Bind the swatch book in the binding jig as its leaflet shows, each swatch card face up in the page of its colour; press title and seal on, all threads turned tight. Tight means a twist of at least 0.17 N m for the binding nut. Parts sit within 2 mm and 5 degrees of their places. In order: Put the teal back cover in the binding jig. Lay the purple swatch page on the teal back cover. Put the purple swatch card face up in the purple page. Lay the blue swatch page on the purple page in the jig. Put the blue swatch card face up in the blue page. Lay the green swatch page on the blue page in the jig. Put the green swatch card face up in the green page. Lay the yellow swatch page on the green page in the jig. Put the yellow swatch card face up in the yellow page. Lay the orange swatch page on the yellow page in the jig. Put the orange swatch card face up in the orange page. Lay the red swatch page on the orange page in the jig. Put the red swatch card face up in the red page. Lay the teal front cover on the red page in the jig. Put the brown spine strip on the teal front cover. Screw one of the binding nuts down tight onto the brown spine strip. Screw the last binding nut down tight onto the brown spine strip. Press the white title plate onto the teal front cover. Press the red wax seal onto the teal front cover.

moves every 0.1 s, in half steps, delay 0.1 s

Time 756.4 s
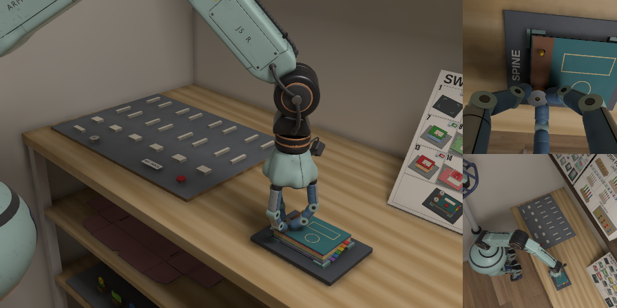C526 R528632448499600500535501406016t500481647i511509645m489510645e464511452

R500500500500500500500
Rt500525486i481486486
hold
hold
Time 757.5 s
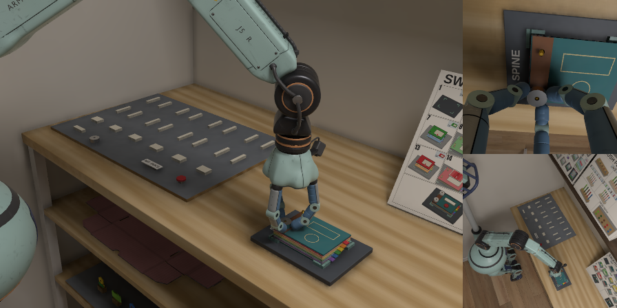C526 R528632448499600501535501406023t500477647i513511645m486511645e464511452

Rt500499499m494501501
hold
hold
R497484503498502499500t500499500i502501500m498501500
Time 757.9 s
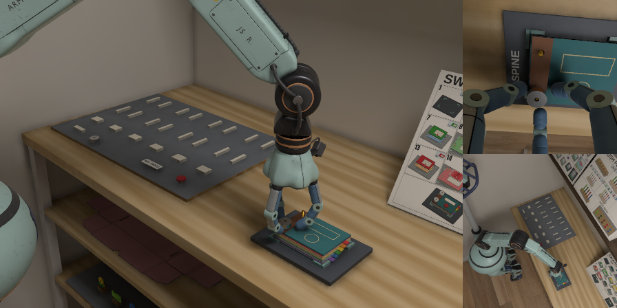C526 R528632448499600500534501406034t500474646i521513646m479513646e464511452

R492468508498500499500t500499500
R472470526500490500500
R453482545500480500500
R438492562500470500500
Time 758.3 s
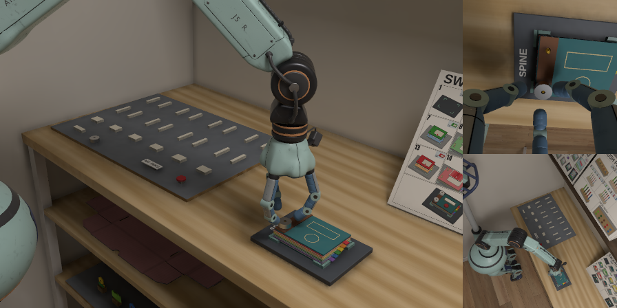C526 R525627451499600500537500407037t500473646i522513646m477513646e460507454

R427498571500458500500
R422500572499446502500
R423500570499438502500
R422502572501434502500
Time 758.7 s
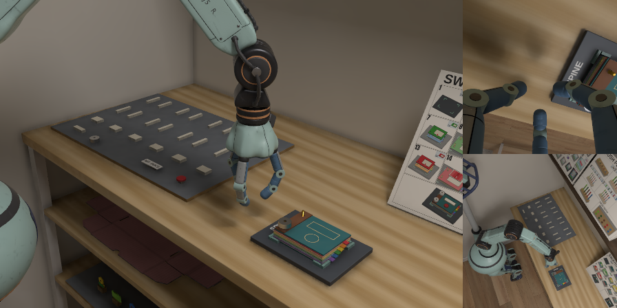C526 R510626465500600499564499423037t500473646i523514646m477514646e452499461

R422502572501434502500
R422500574501434502500
R422500572502434501500
R422502572500434500500
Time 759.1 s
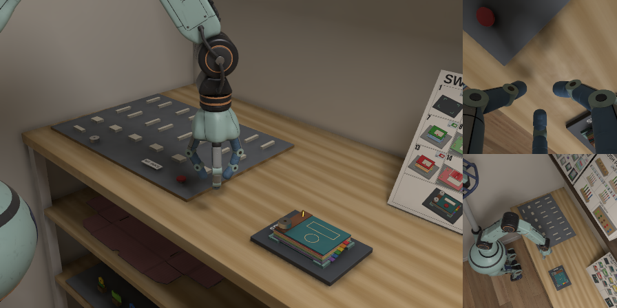C526 R493626481500600500593500463037t500473646i523514646m477514646e443493469

R422504572499434502500
R424504573501434502500
R424504573501434502500
R422504574501434502500
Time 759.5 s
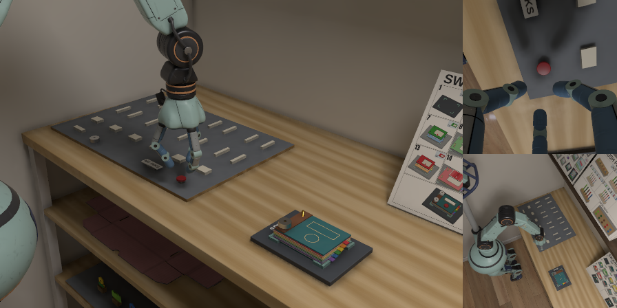C526 R475627496500600499599500514037t500473646i523514646m477514646e435490476

R422506572501434502500
R422506572500434500500
R422506572499436502500
R422506574501434502500
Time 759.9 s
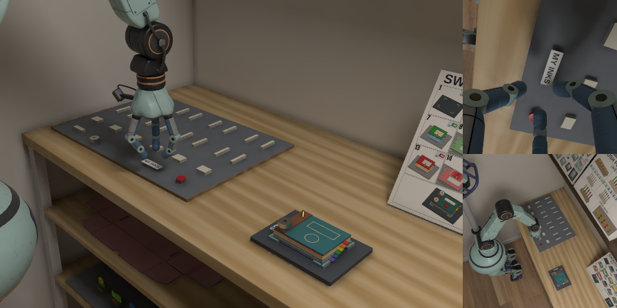C526 R458628512500600499580501561037t500473646i523514646m477514646e427489484

R422506574501434502500
R422506572501434502500
R422506572501434502500
R422504572502434501500
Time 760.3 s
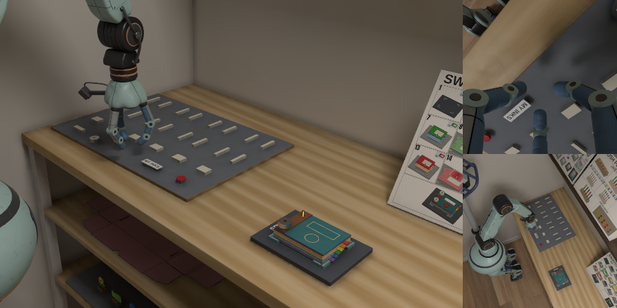C526 R441629528499600499540501592037t500473646i523514646m477514646e420490492

R422504572502434501500
R430506566499442502500
R441506557499454502500
R453504543501466502500
